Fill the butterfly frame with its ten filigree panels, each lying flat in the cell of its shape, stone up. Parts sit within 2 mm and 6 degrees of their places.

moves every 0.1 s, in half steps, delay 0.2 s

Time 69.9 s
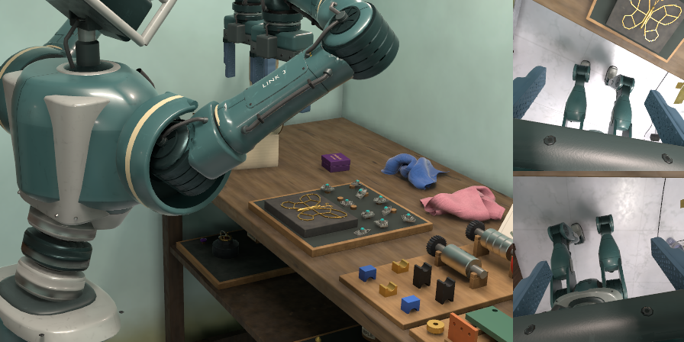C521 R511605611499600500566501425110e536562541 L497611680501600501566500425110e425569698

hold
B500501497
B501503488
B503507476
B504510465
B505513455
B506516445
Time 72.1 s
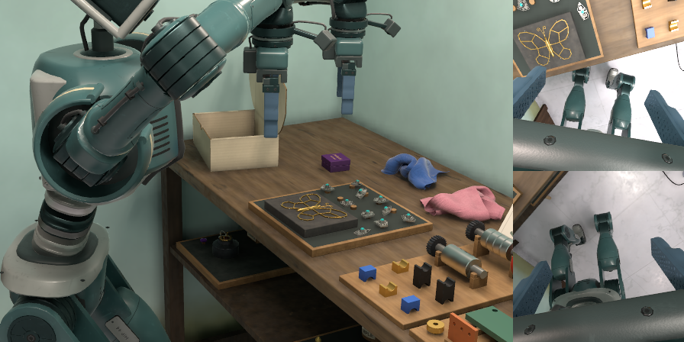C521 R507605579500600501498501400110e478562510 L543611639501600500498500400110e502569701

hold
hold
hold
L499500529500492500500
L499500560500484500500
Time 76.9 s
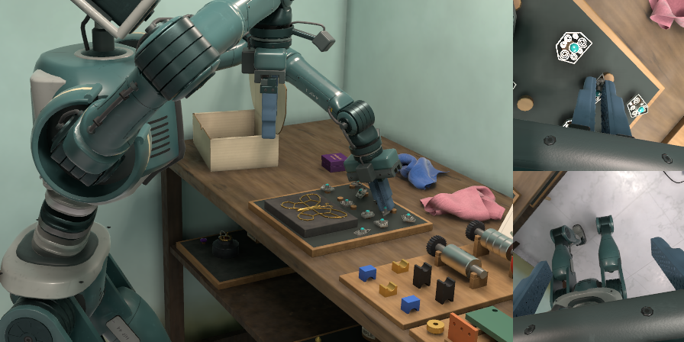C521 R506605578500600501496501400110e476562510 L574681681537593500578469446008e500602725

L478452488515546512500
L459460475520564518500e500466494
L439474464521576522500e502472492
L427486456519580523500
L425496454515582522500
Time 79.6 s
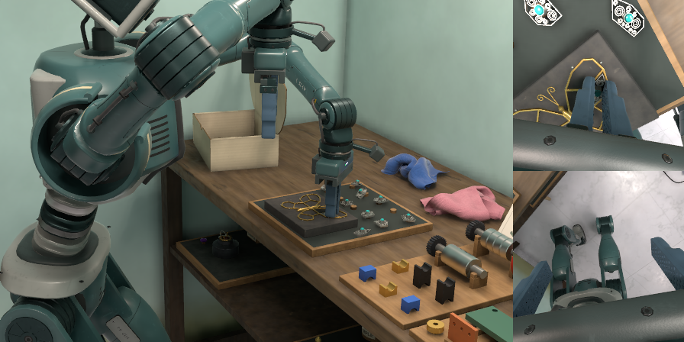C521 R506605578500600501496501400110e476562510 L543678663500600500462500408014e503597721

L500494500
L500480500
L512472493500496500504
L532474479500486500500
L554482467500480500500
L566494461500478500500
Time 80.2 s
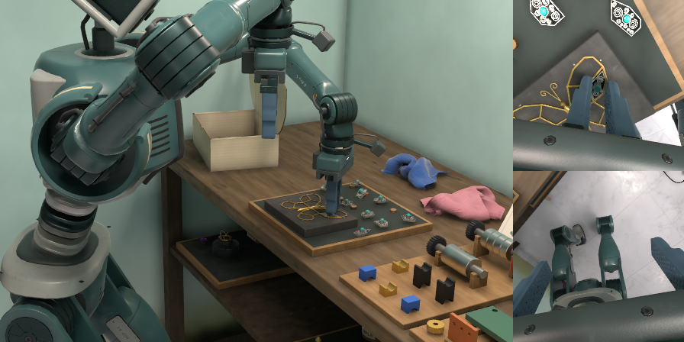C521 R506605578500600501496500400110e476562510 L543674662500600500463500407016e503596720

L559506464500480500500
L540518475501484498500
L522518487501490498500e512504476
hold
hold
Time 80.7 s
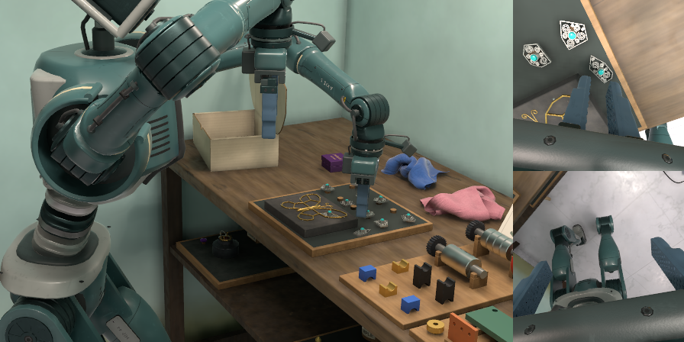C521 R506605578500600501496500400110e476562510 L558674653500600500480500402019e511598708

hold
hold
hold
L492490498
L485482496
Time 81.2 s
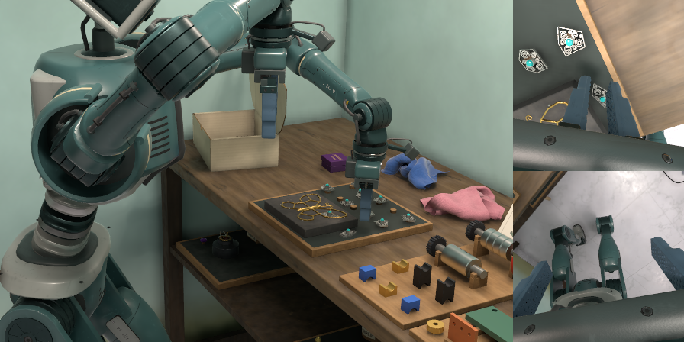C521 R506605578500600501496501400110e476562510 L559675653500600500482500402019e512597707

L485496496
L488516497
L492518498
hold
hold
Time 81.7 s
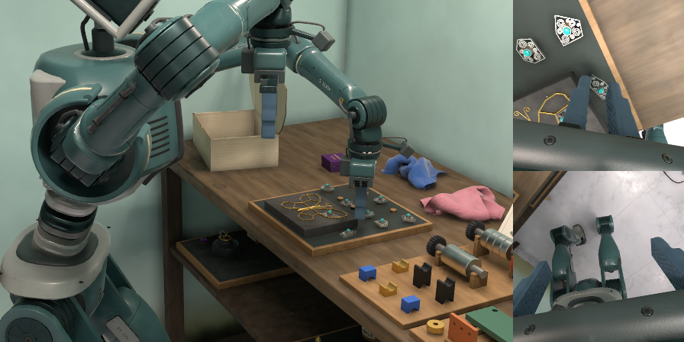C521 R506605578500600501496501400110e476562510 L556674652500600500482500402019e511597708

hold
L492488498500512500500
L483480495500522500500
L481494495500524500500
L485516496500522500500
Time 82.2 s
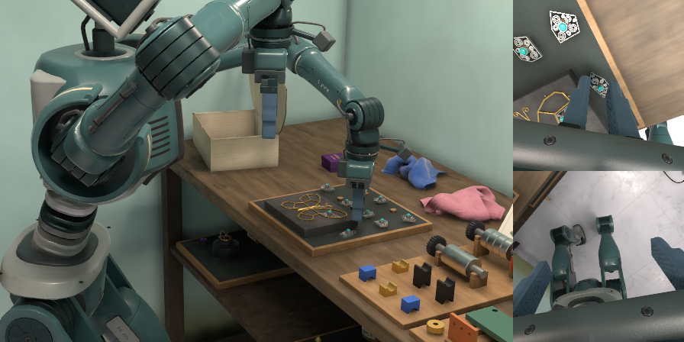C521 R506605578500600501496501400110e476562510 L554674652500600500476500403019e511597708

L490518497499514502500
hold
hold
hold
L500514500
L500530500
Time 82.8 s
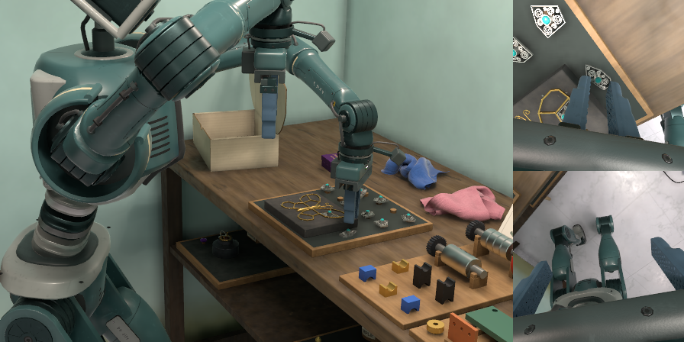C521 R506605578500600501496501400110e476562510 L551675651500600500464500407019e510597709

L500534500
L502526501
L501516498
L501508498
L500504500
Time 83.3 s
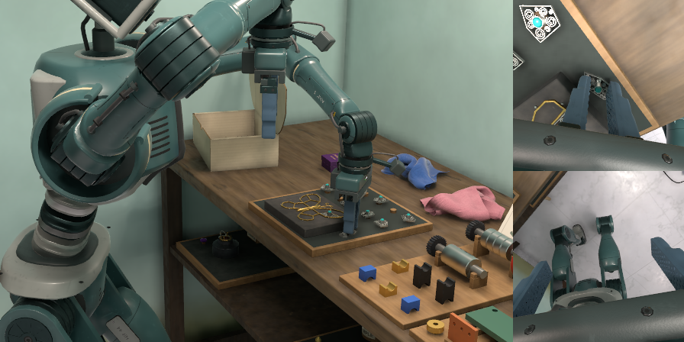C521 R506605578500600501496501400110e476562510 L551682651500600500464500407019e511600708

hold
hold
L500500500500500500488
hold
hold
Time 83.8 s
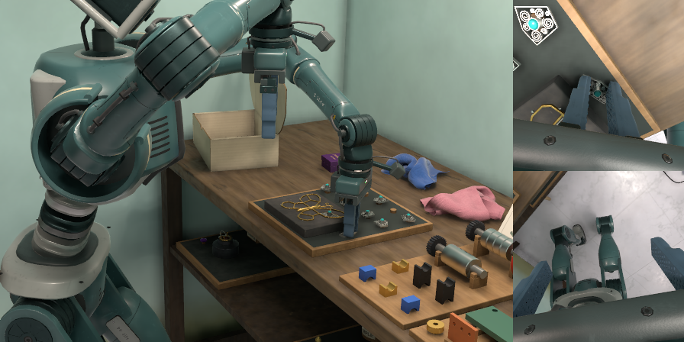C521 R506605578500600501496501400110e476562510 L551683651500600500464500407019e511601708

hold
L500494500
L500480500
L500470500500490500500
L499470502500470500500e495476503
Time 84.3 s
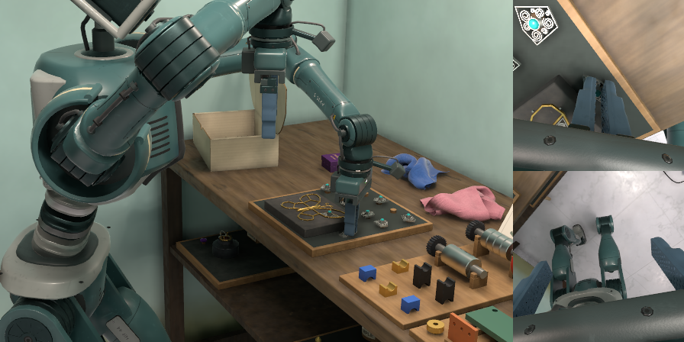C521 R506605578500600501496501400110e476562510 L551682651500600500464500407008e511601708

L498472508500448500500
L496472514500434500500
L494474521500426500500
L492480529502424501500
L489488534502422501500
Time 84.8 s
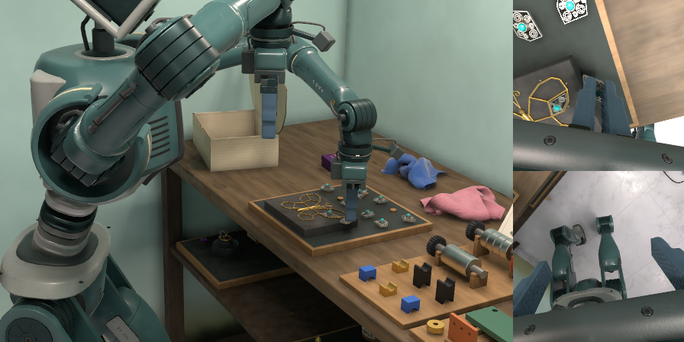C521 R506605578500600501496501400110e476562510 L551674652500600500498500400008e509596710

L488496536500422500500e481486524
L490500537500424500500
L490500537500424500500
L490502532500430500500
L492508525500440500500
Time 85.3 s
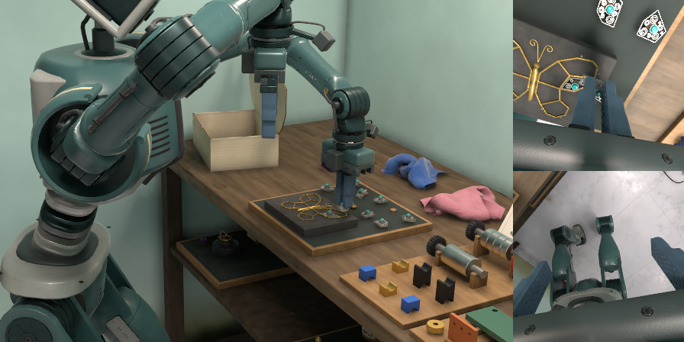C521 R506605578500600501496501400110e476562510 L548672662500600500566500424008e504592717

L496514515502456501500
L498520506502480501500
L500518500
hold
hold
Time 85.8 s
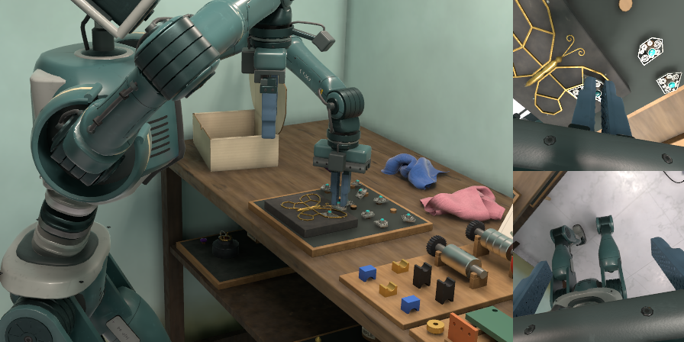C521 R506605578500600501496501400110e476562510 L547674667500600500593500462008e502593721

hold
L500504500498500499500
L499510502496500501500
L499514502
L500510500
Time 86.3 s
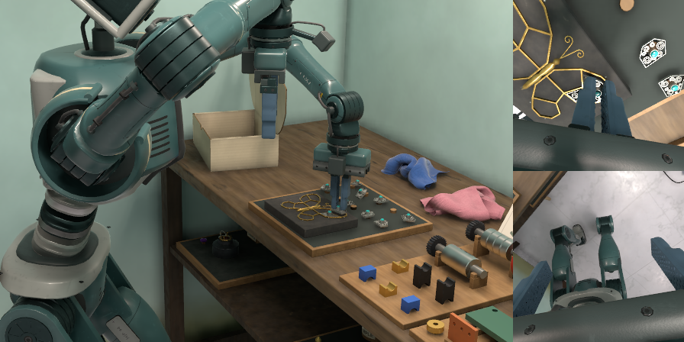C521 R506605578500600501496501400110e476562510 L547676667500600499593499462008e502594721

L500506500
hold
hold
L500502500500498500507
hold
L500502500500500500500
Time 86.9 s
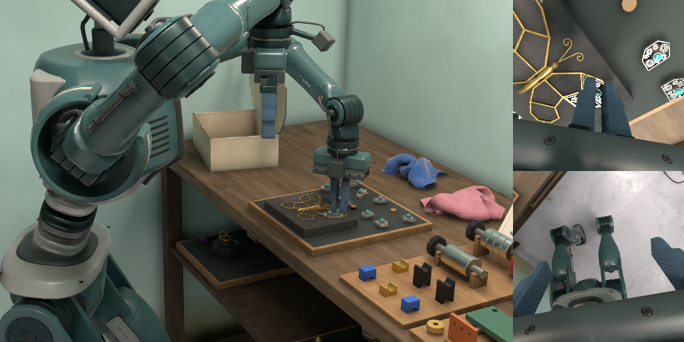C521 R506605578500600501496501400110e476562510 L547678667500600498593499462008e502595722

hold
L500500500
L499488502
L503476503500496500504e496484501
L519472507500480500500e499482496
L540476514502462501500
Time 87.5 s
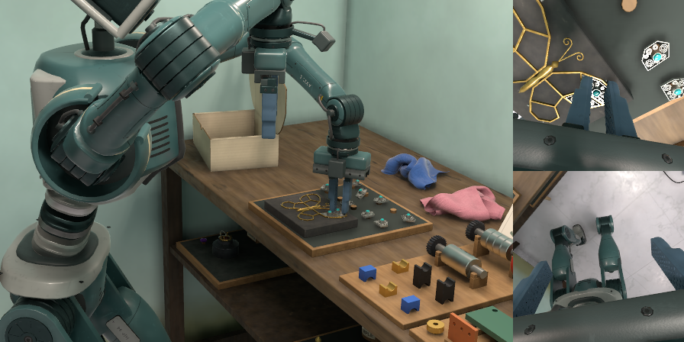C521 R506605578500600501496501400110e476562510 L547677668500600498593499463015e502595722

L557486521502450501500
L564496525502446501500
L550506521502454501500
L534510513502466501500
L517508506502482499500
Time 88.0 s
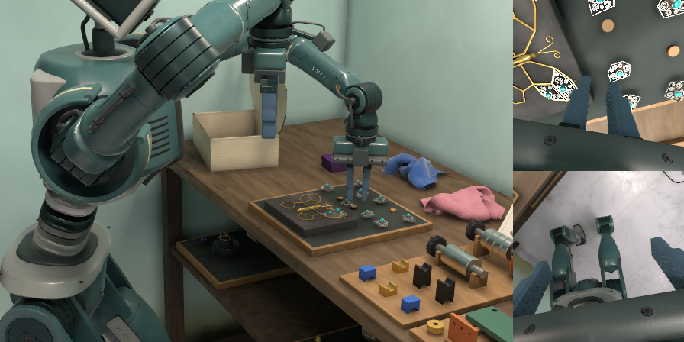C521 R506605578500600501496501400110e476562510 L558672672500600499600500498019e504593718

hold
hold
hold
L499516502
L499530502
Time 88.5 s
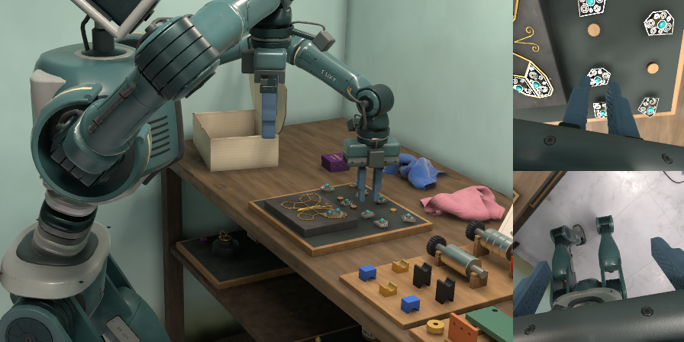C521 R506605578500600501496501400110e476562510 L562673674500600500599500514019e506594716

L500532500
L501526498
L500518500
L500510500500500500488
hold
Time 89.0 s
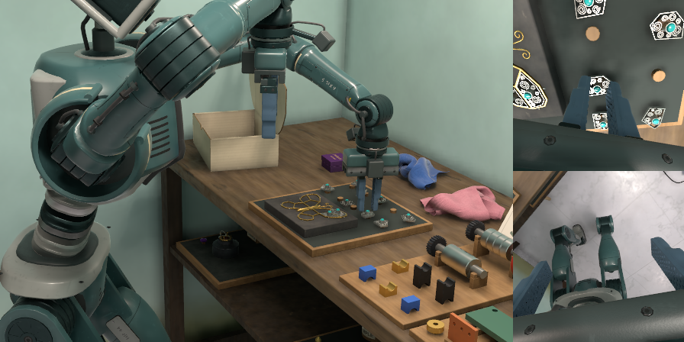C521 R506605578500600501496501400110e476562510 L562680674500600500599500513019e507597715

hold
hold
L500498500
L500486500
L498470501500498500500
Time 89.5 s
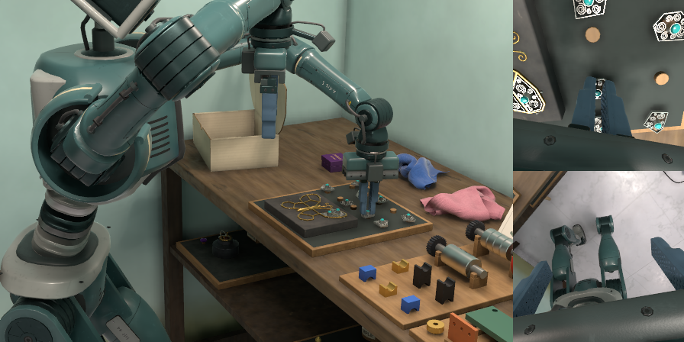C521 R506605578500600501496501400110e476562510 L563681674500600500599500513008e507598715

L481458501500482500500e484470514
L458456503500466500500e473462526
L431472505500456500500e460472541
L409490507500450500500e450498557
L401498507500446500500
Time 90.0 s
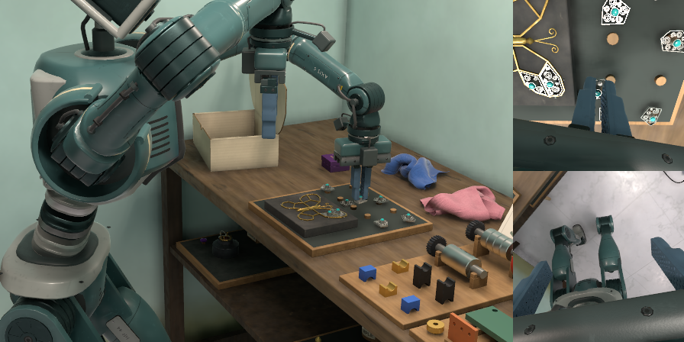C521 R506605578500600501496501400110e476562510 L556672674501600500595499530008e503592719

L401498507500446500500
L403500508499448502500e446518550
L407502507499450502500e446526548
L424506507500456500500e456518536
L448512503500466500500
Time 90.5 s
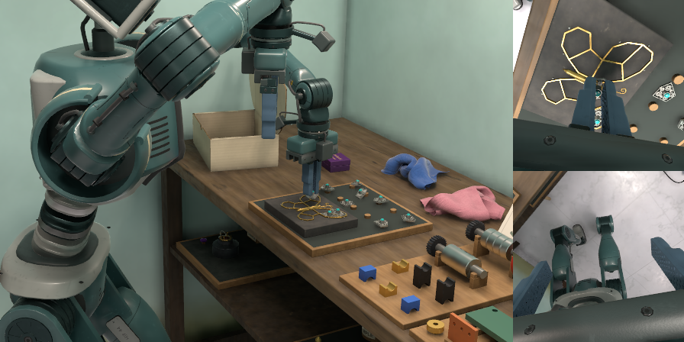C521 R506605578500600501496501400110e476562510 L529672676501600500569500572008e489593733

L471520501499480502500
L491522502
L500514500
hold
hold
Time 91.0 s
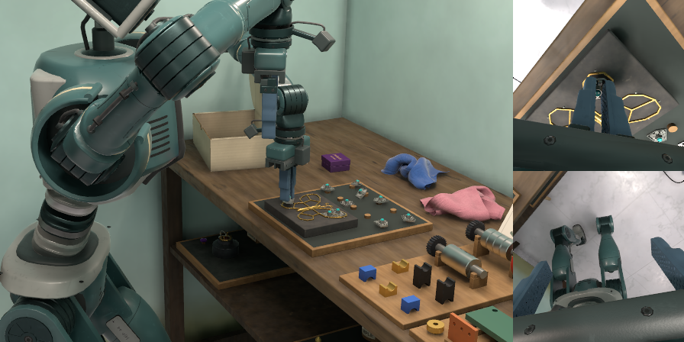C521 R506605578500600501496501400110e476562510 L519676677501600499553500585008e482597739

hold
L500504500
L500508500
L498512499e502514499
L500510500e499518502
L499506502
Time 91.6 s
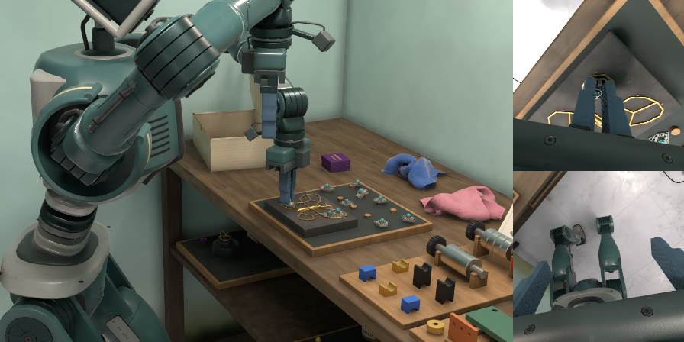C521 R506605578500600501496501400110e476562510 L519677677501600499553500585008e483598739

L500502500501500498500
L500502500
hold
L500502500500500500507
hold
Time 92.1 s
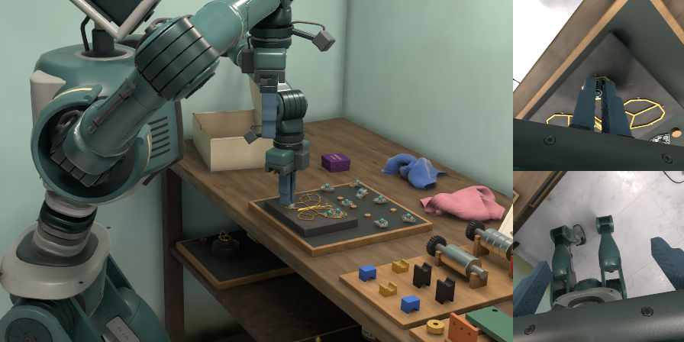C521 R506605578500600501496501400110e476562510 L519678677501600500553500585008e483600739

hold
hold
L500500500
L500488500
L503476503500500500504
L520470509500502500500
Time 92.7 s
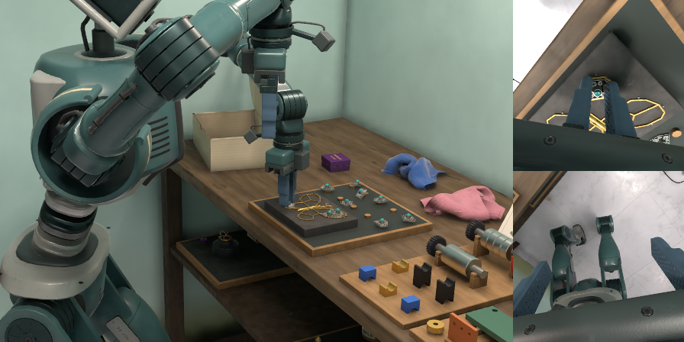C521 R506605578500600501496501400110e476562510 L519678677501600500553500585015e483600739

L543474519499504502500
L565486529501504502500
L578498535502504501500
L583502538500504500500
L583502538500504500500
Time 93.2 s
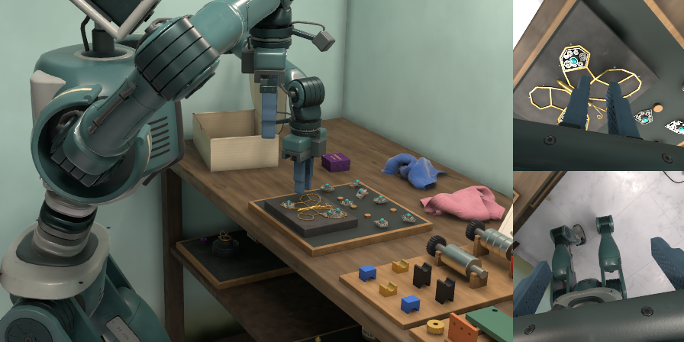C521 R506605578500600501496501400110e476562510 L530672682500600500555500583019e483598738

L577500537500504500500e531494477
L566504532500504500500
L548512521
L526522511501502498500
L511514505
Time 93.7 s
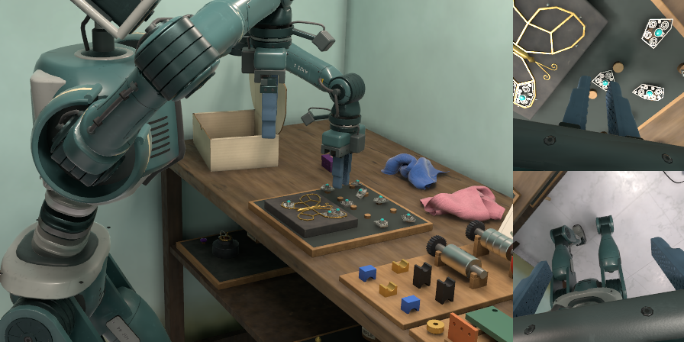C521 R506605578500600501496501400110e476562510 L551673691499600500558500581019e491598733

L503504503
hold
hold
L498516499
L496530499
L496534499
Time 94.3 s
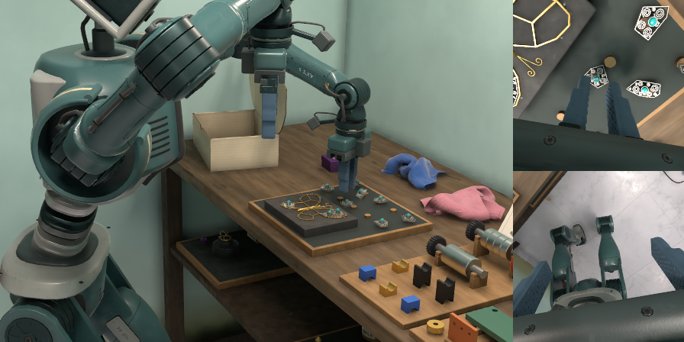C521 R506605578500600501496501400110e476562510 L553675693500600500559500581019e492599732

L500528500
L500518500
L500508500
L501502498
hold
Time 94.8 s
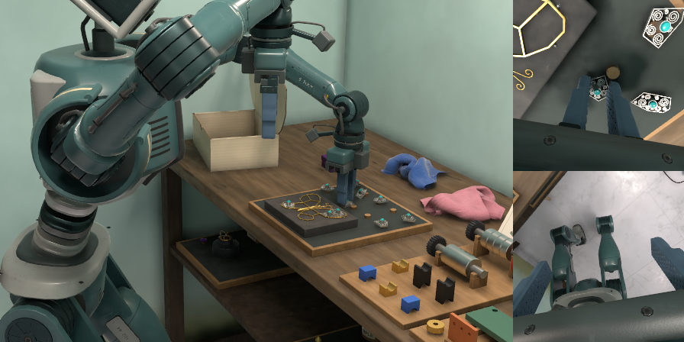C521 R506605578500600501496501400110e476562510 L553682692500600500559500581019e494602731

L500500500
hold
L500500500499500502488
L500500500
L500500500500500500500
hold
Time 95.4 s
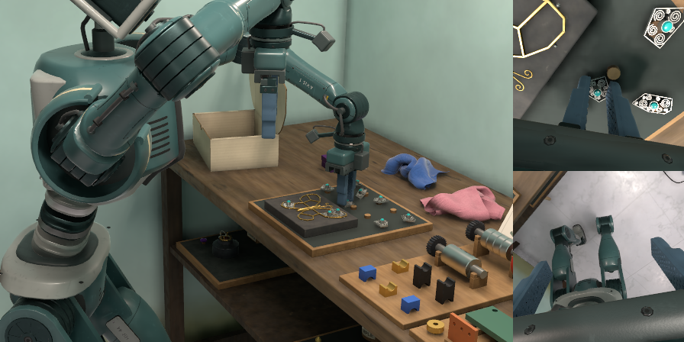C521 R506605578500600501496501400110e476562510 L553683692500600500559500581017e494602731

L500498500
L500486500
L499470498500504500500
L490454489500524500500
L478448474500546500500
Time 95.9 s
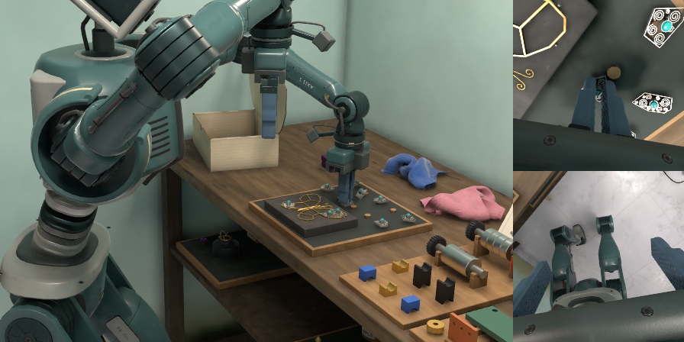C521 R506605578500600501496501400110e476562510 L553682692500600500559500581008e494602731

L459462450501564498500
L441482431499576498500e496484501
L433494423498578499500
L435500425500574500500
L448508439500562500500
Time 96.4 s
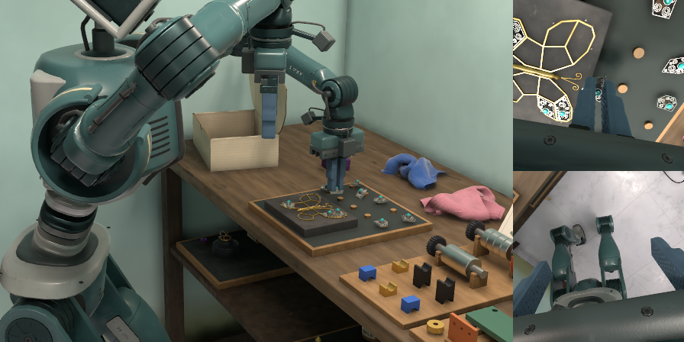C521 R506605578500600501496501400110e476562510 L544672682501600500589499546008e491597733

L462514455500548500500
L479518476499526502500
L494520492499508502500
L500514500
hold
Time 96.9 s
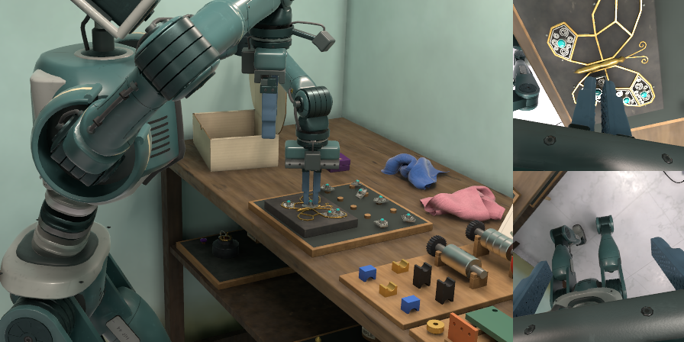C521 R506605578500600501496501400110e476562510 L531674668501600500600499496008e494598730

hold
L500504500
L502508501
L500512500500502500500
L500512500
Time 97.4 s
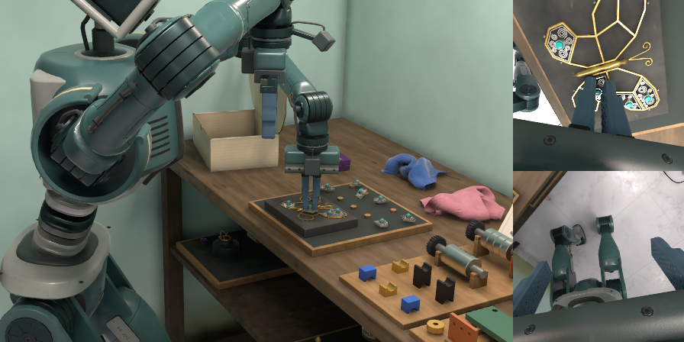C521 R506605578500600501496501400110e476562510 L531676668501600500600499496008e495599729

hold
L500504500
hold
hold
L499504502500500500507
hold
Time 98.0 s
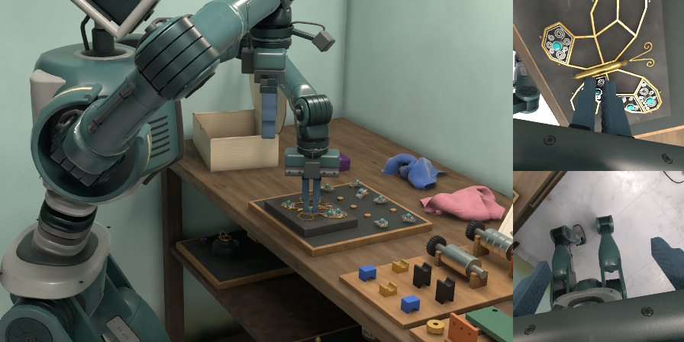C521 R506605578500600501496501400110e476562510 L532678667501600500600499495008e495599729

hold
hold
L496496501
L496484501
L504470509501498496504
L516462525503496490500e480478513
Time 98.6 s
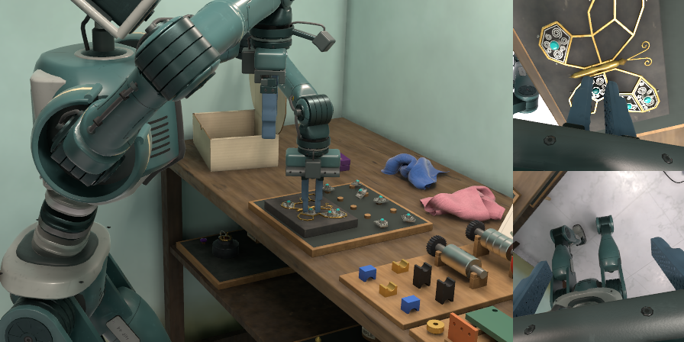C521 R506605578500600501496501400110e476562510 L532678667501600500600499495015e495599729

L534468544506494485500
L548484562506492483500
L556498572505492481500
L557502575506492479500
L557500577508492477500
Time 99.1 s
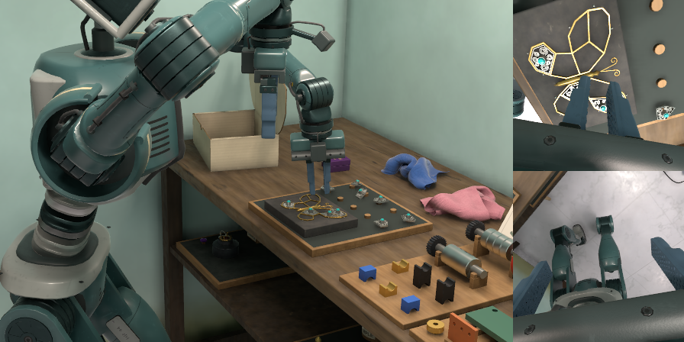C521 R506605578500600501496501400110e476562510 L538670677511599503599489499019e490596733

L557500575506492479500
L554502572506492479500
L549506566505494481500e483502510
L538514551504494485500e493504504
L523520529503496488500
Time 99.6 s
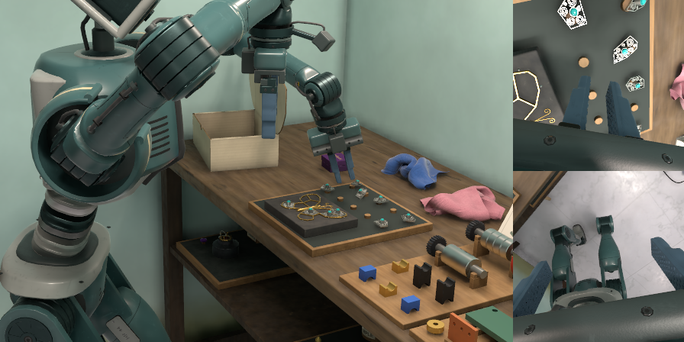C521 R506605578500600501496501400110e476562510 L554670697530595510595469506019e482599739

L509522513502498492500
hold
hold
hold
hold
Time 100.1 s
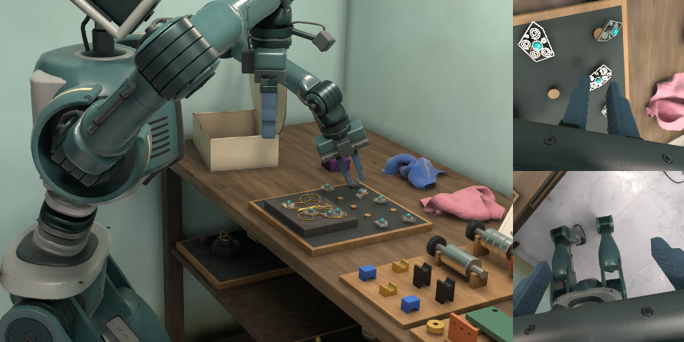C521 R506605578500600501496501400110e476562510 L560675705538591513592460508019e481601740

L508514502501498502500
L514528504501498504500
L514532504
L511526505
L505516503
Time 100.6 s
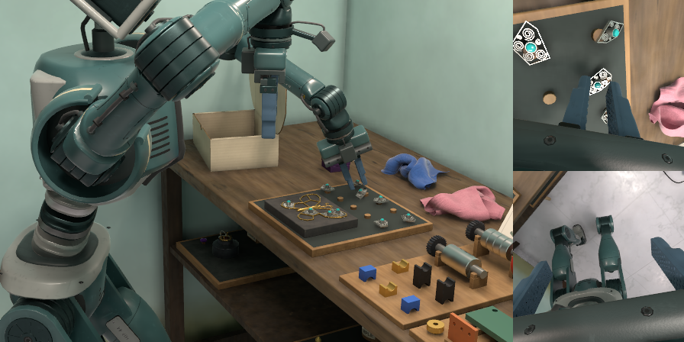C521 R506605578500600501496501400110e476562510 L561678705536592514592462509019e484602739

L504508501500500500488
L502504501
hold
hold
L498500499
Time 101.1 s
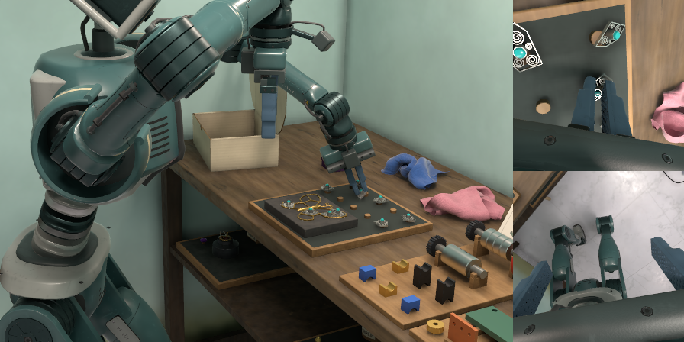C521 R506605578500600501496501400110e476562510 L563681706537592514592462508009e485603738

L494490498
L489472495499498502500
L480452489492482506500
L468444481482466514500
L443458465477454519500
L422480451476448523500e491486504
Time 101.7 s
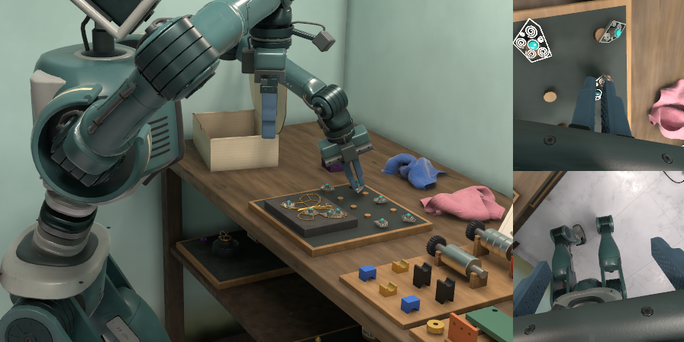C521 R506605578500600501496501400110e476562510 L560676704534593514592464514008e484601739

L414492449479444526500
L414500449481446526500
L432516458486454521500
L456526472492464516500
L477528486495480511500
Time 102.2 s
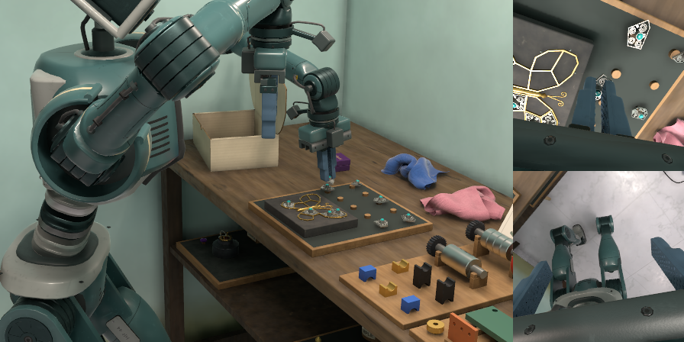C521 R506605578500600501496501400110e476562510 L540670692509600503578491562008e481599740

L491524496
L500514500
hold
hold
hold
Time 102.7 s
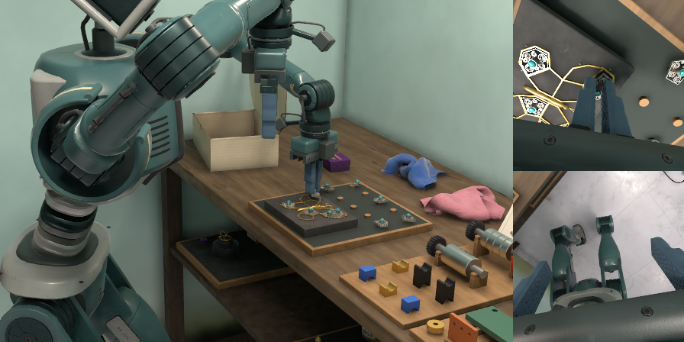C521 R506605578500600501496501400110e476562510 L534676689501600500567500574008e482601739

L500504500498500499500
L500510500
L500512500
L500510500501502498500
L500506500
hold
